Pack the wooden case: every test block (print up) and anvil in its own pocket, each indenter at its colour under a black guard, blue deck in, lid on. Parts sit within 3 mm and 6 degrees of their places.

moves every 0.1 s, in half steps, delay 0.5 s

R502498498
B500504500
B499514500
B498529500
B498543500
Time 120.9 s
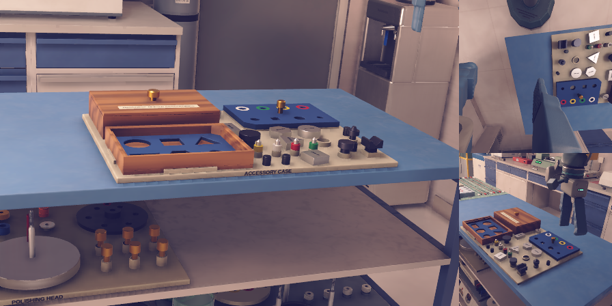C520 R604551607500600500400500506090e629428535

B498554500
R496498498 B497561500
B496565500
B496564500
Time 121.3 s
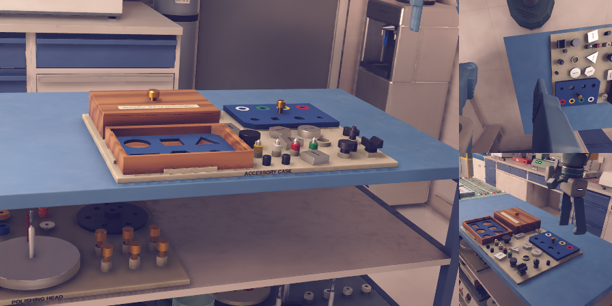C520 R601551607500600500400500506090e627428536

B497560500
B498552500
B498541500
B499527500
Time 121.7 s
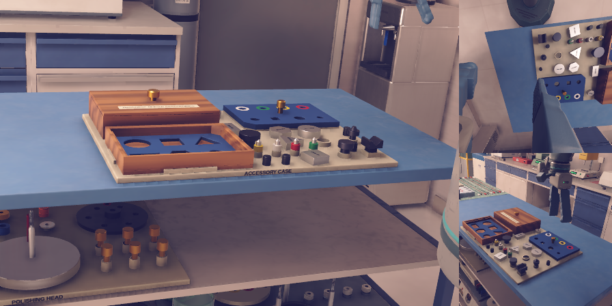C520 R578551607500600500400500506090e607428536

B499513500
hold
hold
hold
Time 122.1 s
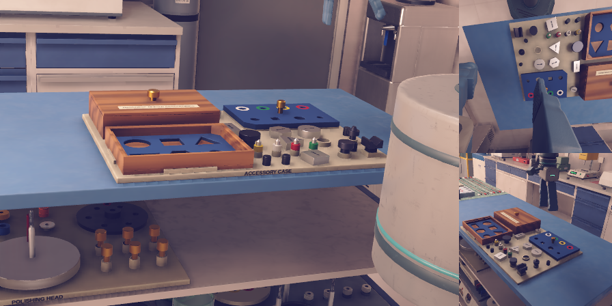C520 R555551607501600500400501506090e583428536

hold
hold
hold
hold
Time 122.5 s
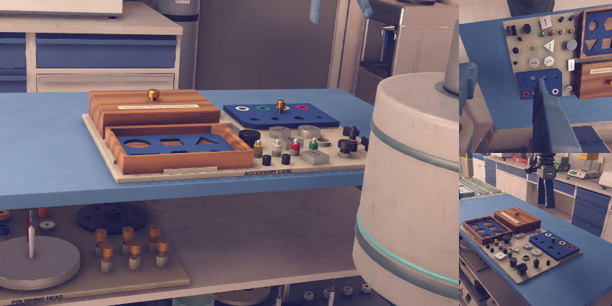C520 R551551607500600500400500506090e576428536

R502498498
R502506498e498512504
R502520498e498526504
R502536496e498540504
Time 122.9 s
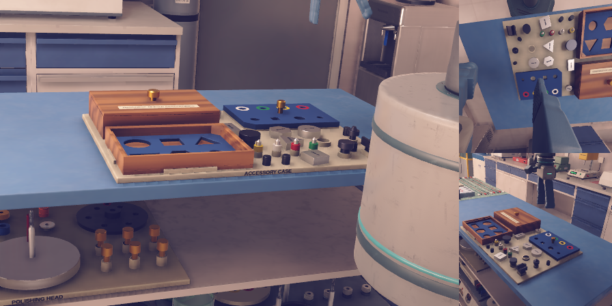C520 R550551607500600500400500506090e575428536

R502548498e498548506
R502550498e499552508
R502548498e498550506
R502542498e500548504
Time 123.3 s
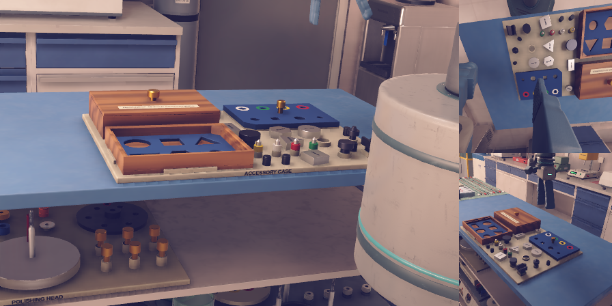C520 R550552607500600500400500506090e575429536

R502542496e500548504
R502542498e500548504
R502540498e500548504
R502542498e500548504
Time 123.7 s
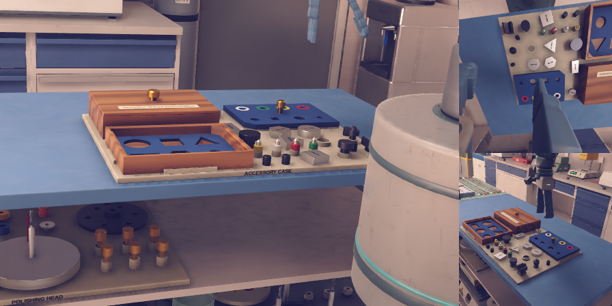C520 R550562607500600500400500506090e575437537

R502538498e500546502
R502528498e502542498
R502510498
hold
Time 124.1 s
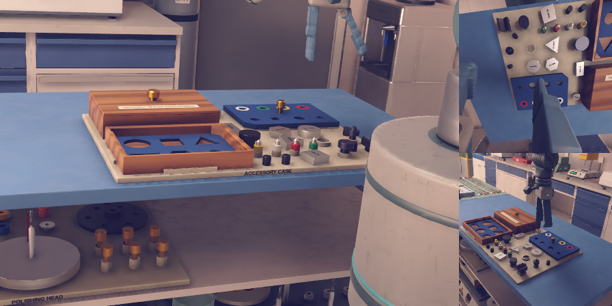C520 R550571607500600500400500506090e575447537

hold
hold
hold
hold
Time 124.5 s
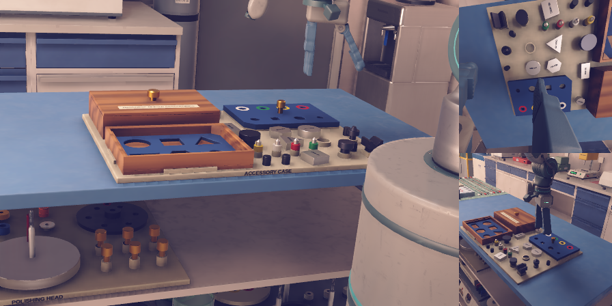C520 R550579607500600500400500506090e575455536

R504498498500508500471
R504498498500518500500
R506498500500534500500
R508500501500550500500
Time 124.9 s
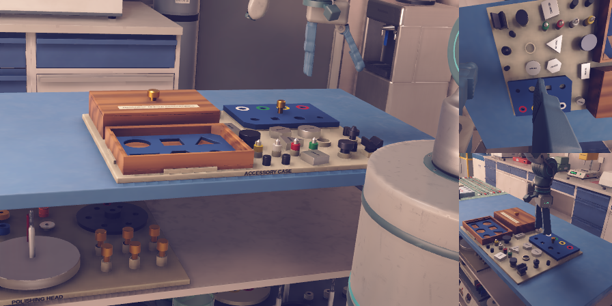C520 R550578607500600500400500506090e575456536

R511504502500566500500
R511508503502574499500
R512512503502578499500
R513518502500578500500
R514522501501578502500
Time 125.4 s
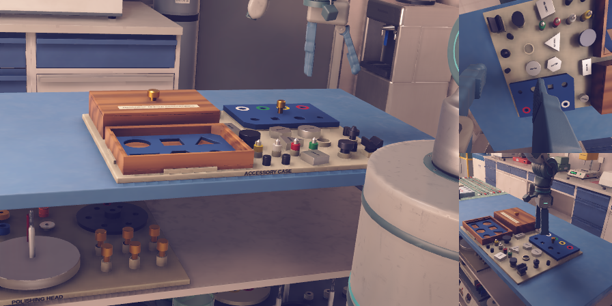C520 R551578607500600499402501518069e575456536

R511526502501578501500
R512526501501578498500
R511530501501578498500
R512532502500578500500
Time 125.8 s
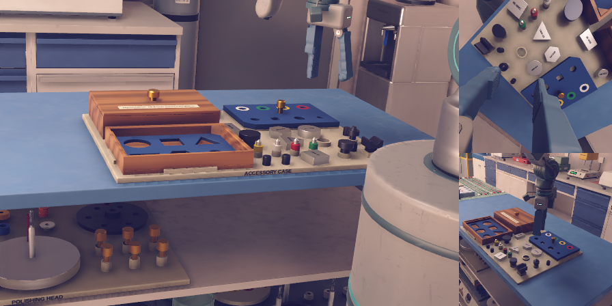C520 R552580608501600500422501563061e576457537

R512534502502578500500
R512532503502578500500
R512532501500576500500
R511532502500570500500
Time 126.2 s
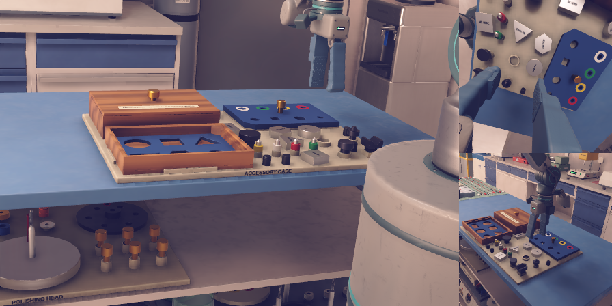C520 R555586609500600499467501595061e576459540

R510532503500560500500
R507528501502544499500
R506524501502528499500
R503520498500512500500
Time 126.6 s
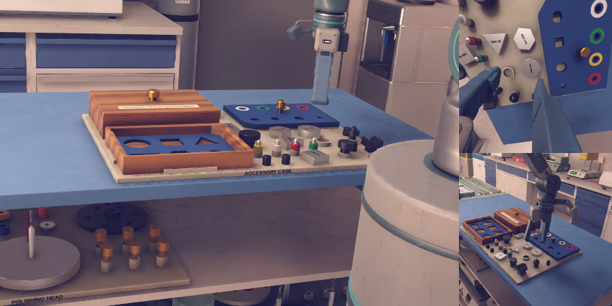C520 R557593610500600500522500598061e576462544

R502516499
R503508497
hold
hold
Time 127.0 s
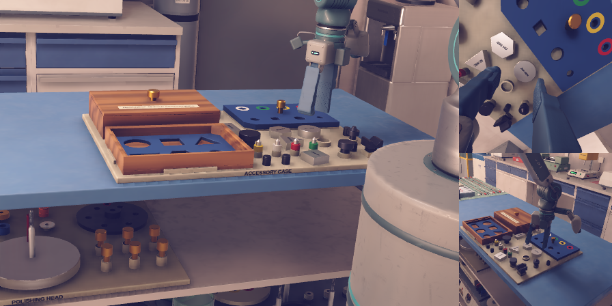C520 R558599611500600500558500581061e576466548

hold
hold
hold
hold
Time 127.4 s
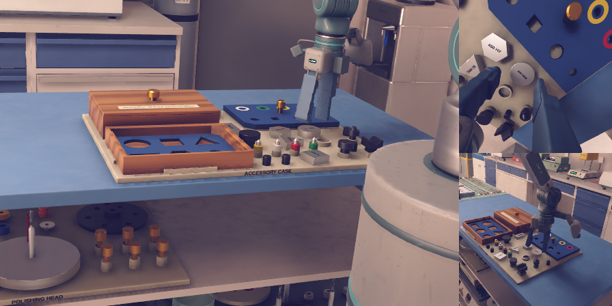C520 R559604611500600500565500576061e576468550

R502494496
hold
hold
hold
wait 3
